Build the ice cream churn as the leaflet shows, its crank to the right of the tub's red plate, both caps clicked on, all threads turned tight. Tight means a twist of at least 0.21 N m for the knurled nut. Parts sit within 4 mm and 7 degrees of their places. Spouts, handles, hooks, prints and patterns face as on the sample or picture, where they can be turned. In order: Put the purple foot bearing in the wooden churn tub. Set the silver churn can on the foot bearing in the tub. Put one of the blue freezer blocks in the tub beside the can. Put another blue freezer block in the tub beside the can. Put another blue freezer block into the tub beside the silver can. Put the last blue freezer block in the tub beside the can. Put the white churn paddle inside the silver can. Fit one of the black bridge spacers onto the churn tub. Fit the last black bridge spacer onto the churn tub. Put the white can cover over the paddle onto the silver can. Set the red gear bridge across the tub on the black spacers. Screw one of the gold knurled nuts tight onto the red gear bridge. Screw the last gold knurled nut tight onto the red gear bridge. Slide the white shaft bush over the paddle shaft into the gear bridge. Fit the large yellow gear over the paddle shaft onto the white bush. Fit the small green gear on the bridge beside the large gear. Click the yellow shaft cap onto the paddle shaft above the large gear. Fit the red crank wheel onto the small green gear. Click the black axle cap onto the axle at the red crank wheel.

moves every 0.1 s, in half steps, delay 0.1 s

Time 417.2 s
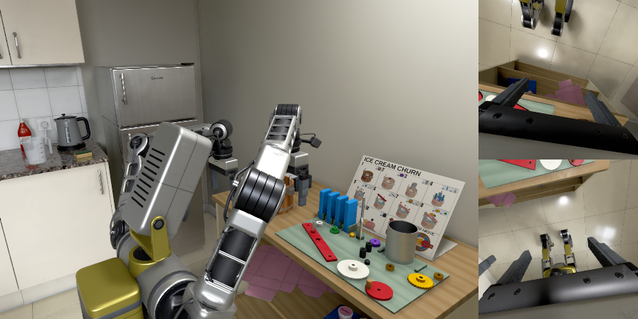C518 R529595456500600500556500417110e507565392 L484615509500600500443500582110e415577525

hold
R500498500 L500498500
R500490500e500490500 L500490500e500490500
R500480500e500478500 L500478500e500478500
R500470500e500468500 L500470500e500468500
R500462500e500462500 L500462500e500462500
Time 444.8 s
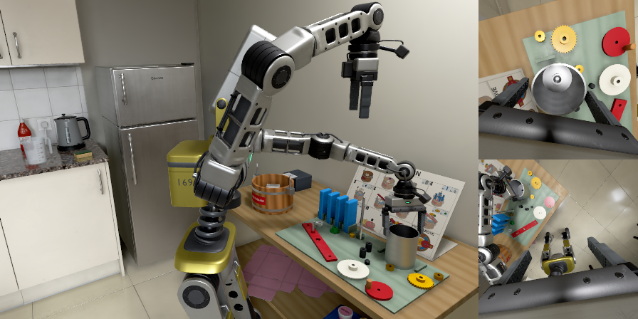C518 R572540456500600500487500401110e513509422 L635653501501598482400500492110e571585543

hold
hold
L500500500500500500460
L500502500500500500460
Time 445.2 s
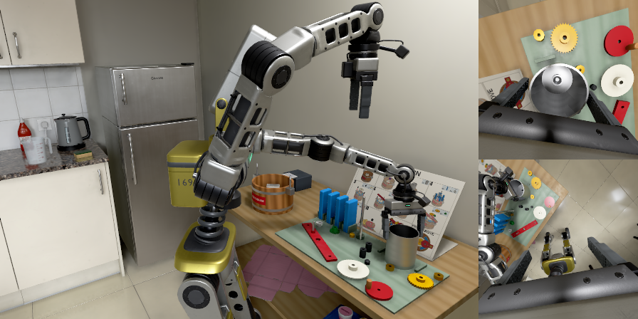C518 R572540456500600500487500401110e513509422 L635655501502598482400500492110e571586543

L500502500500500500460
L500502500500500500490
L500502500500500500490
L500502500500500500490
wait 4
L500490502
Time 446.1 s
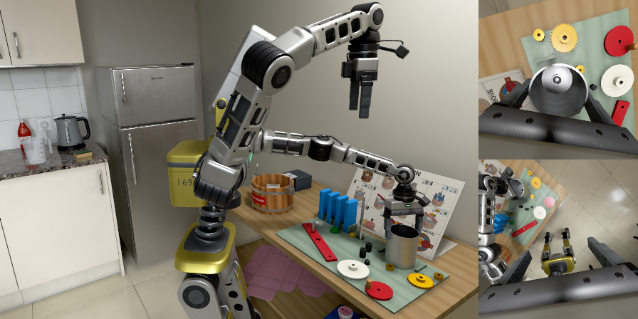C518 R572540456500600500487500401110e513509422 L635655501502598482400500492095e571586542

L498476502
L495450508
L489428513
Re500498500 L480414526e498440562
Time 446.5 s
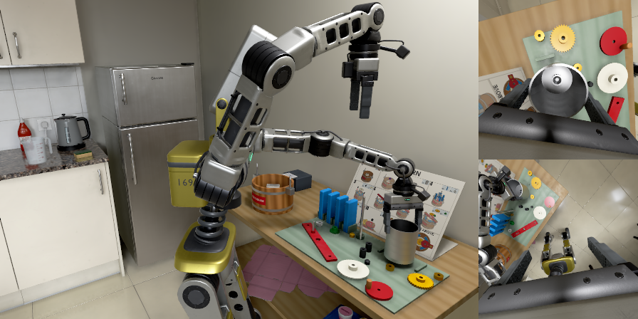C518 R572540455500600500487500401110e513510422 L634648502501598483400500492095e572583546

L468412537e491438577
L462414547e485442581
L457414550e477448580
L457416552e471452574
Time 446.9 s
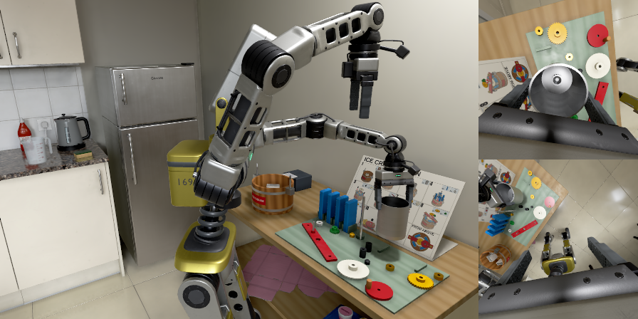C518 R572540456500600500487500401110e513509422 L627629511502598483400500492095e570570562

L457416552
L457420552
L455424554
L450440562
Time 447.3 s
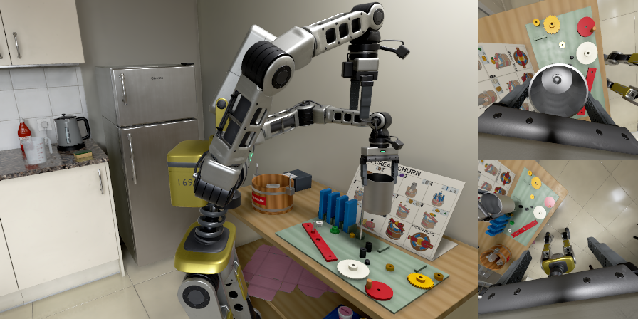C518 R572540456500600500487500401110e513509422 L617612522502598483400500492095e563560578

L444456567
L439474573
L437486579
L434494580
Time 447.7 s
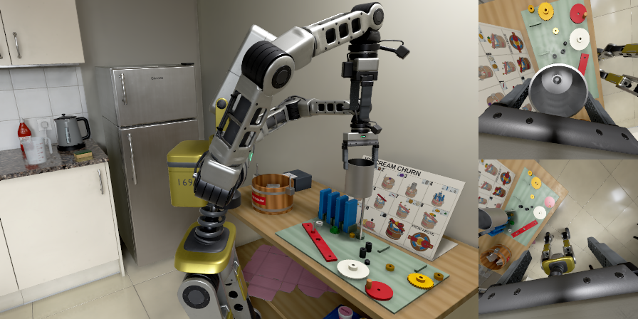C518 R572540456500600500487500401110e513509422 L605604538502598483400500492095e552558593

L432496582
L432496582e420518561
L432496582
L432496580
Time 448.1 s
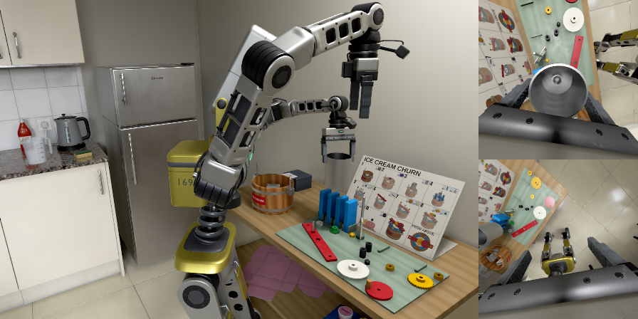C518 R572540456500600500487500401110e513509422 L590604556502598482400500492095e536562608

L434496582
L434496582
L434496582
L434496582
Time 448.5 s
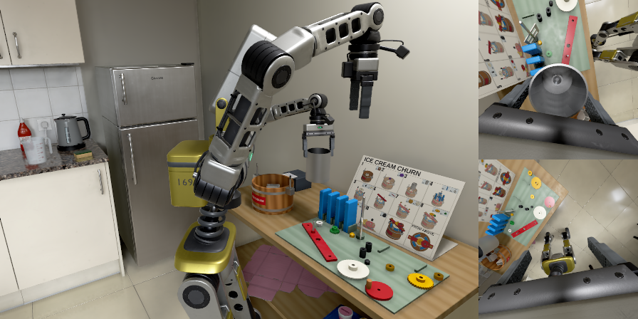C518 R572540456500600500487500401110e513509422 L575603574502598482400500492095e517571618

L432496582
L432498582
L434498582
L434500582e428522495
